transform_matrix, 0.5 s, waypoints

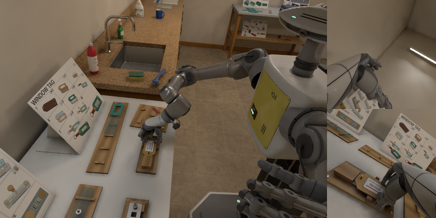R 527 -88 31, 3 7 -100, 99 -10 3, 13, tips 16 30 122, 18 72 123, 7 47 76, -10 43 68. L 341 427 491, 80 -60 4, -55 -75 -37, 104, tips 9 10 133, 25 -112 135, 7 -113 135, -11 -113 131. Base. Camera 508 642 765, -3 -80 -59, -100 -1 6
right matrix: 0.096 0.995 0.034 0.527 0.992 -0.099 0.074 -0.088 0.077 0.027 -0.997 0.031; gripper: 0.013; thumb: 0.016 0.030 0.122; index: 0.018 0.072 0.123; middle: 0.007 0.047 0.076; ring: -0.010 0.043 0.068
left matrix: -0.247 -0.547 0.800 0.341 -0.275 -0.752 -0.599 0.427 0.929 -0.368 0.035 0.491; gripper: 0.104; thumb: 0.009 0.010 0.133; index: 0.025 -0.112 0.135; middle: 0.007 -0.113 0.135; ring: -0.011 -0.113 0.131
base: 0.000 0.000 0.000

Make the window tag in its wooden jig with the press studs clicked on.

right matrix: 0.096 0.995 0.035 0.527 0.992 -0.098 0.073 -0.088 0.077 0.028 -0.997 0.036; gripper: 0.018; thumb: 0.016 0.026 0.122; index: 0.018 0.075 0.123; middle: 0.007 0.047 0.080; ring: -0.010 0.043 0.071
left matrix: -0.247 -0.547 0.800 0.341 -0.276 -0.752 -0.599 0.427 0.929 -0.368 0.035 0.491
